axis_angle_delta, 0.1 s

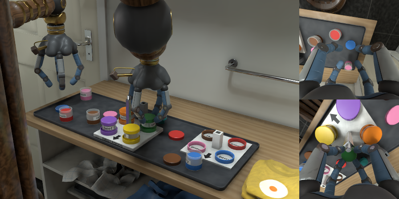R 555 -16 70, 0 0 -100, 100 -9 0, 44, tips 0 -32 177, 32 0 177, -1 31 177, -32 -1 177. L 540 348 122, 0 0 -100, -74 67 0, 61, tips 0 40 179, 41 0 179, 0 -40 179, -40 0 178. Base. Camera -342 -539 571, 80 46 -39, 50 -86 1

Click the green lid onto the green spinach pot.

right position: 0.0 0.0 0.0; gripper: 3.0; thumb: 0.0 0.4 -0.2; index: -0.6 0.0 -0.2; middle: 0.0 -0.6 -0.2; ring: 0.6 0.0 -0.2
left position: 0.0 0.0 0.0; gripper: 6.1; thumb: 0.0 0.0 0.0; index: 0.0 0.0 0.0; middle: 0.0 0.0 0.0; ring: 0.0 0.0 0.0
base: 0.0 0.0 0.0
